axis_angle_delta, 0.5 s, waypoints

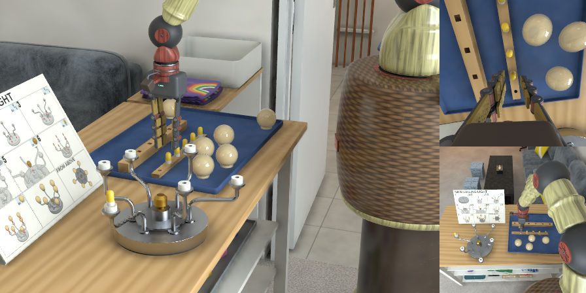R 622 -66 941, 0 0 -100, -90 44 0, 30. Base. Camera 436 1673 1602, 3 -93 -36, -100 -3 0

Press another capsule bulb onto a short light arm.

position: 0.0 0.2 -1.2; rotation: 0.62 -0.72 0.31 0.1
base: 0.1 0.0 0.0
